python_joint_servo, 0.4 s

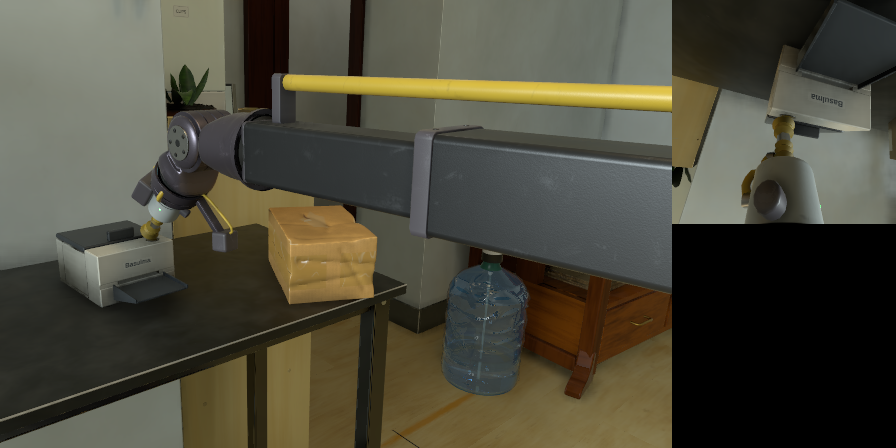R joints -53 89 186 186 0 -46 -28, 649 783 859, 42 54 -73, -91 26 -32, 40. Torso joints 511. Camera -57 488 1087, 96 6 -27, 7 -100 3
arm.servo_j([-0.918, 1.557, 0.186, 0.186, -0.002, -0.801, -0.490])
arm.gripper.move(0.040)
torso.move(0.511)

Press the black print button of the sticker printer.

arm.servo_j([-0.917, 1.575, 0.188, 0.188, 0.009, -0.873, -0.491])
